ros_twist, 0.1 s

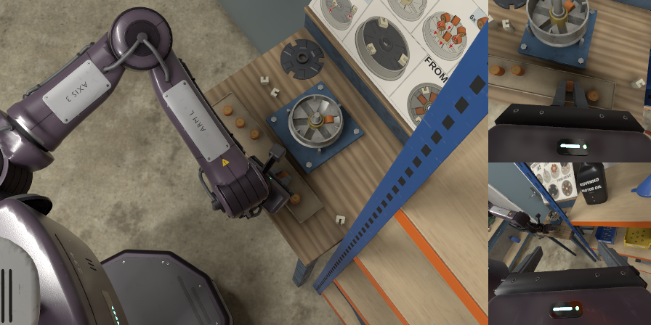R 348 -391 316, 52 69 -51, 54 -72 -43, 110. L 503 92 26, 52 16 -84, 29 -96 0, 14. Base. Camera 332 -192 1291, 9 26 -96, 89 -46 -4

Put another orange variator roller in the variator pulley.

right_twist: {linear: {x: 0.000, y: 0.000, z: 0.000}, angular: {x: 0.00, y: 0.00, z: 0.00}}
right_gripper: {position: 0.110}
left_twist: {linear: {x: 0.008, y: 0.013, z: 0.131}, angular: {x: 0.01, y: 0.01, z: -0.09}}
left_gripper: {position: 0.007}
cmd_vel: {linear: {x: 0.000, y: 0.000}, angular: {z: 0.00}}
